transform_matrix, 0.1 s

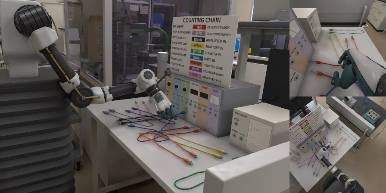R 560 -337 872, 55 -8 -83, -30 -95 -10, 16, tips 17 25 106, 17 68 108, 6 44 75, -10 40 66, -21 39 60. Base. Camera -87 -1192 1266, 48 84 -27, 87 -49 3
matrix: 0.778 -0.297 0.553 0.560 -0.304 -0.949 -0.081 -0.337 0.549 -0.105 -0.829 0.872; gripper: 0.016; thumb: 0.017 0.025 0.106; index: 0.017 0.068 0.108; middle: 0.006 0.044 0.075; ring: -0.010 0.040 0.066; little: -0.021 0.039 0.060
base: 0.000 0.000 0.000

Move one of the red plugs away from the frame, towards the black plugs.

matrix: 0.778 -0.297 0.553 0.561 -0.303 -0.949 -0.082 -0.334 0.549 -0.104 -0.829 0.873; thumb: 0.017 0.026 0.106; ring: -0.010 0.041 0.067
base: 0.000 -0.019 0.030
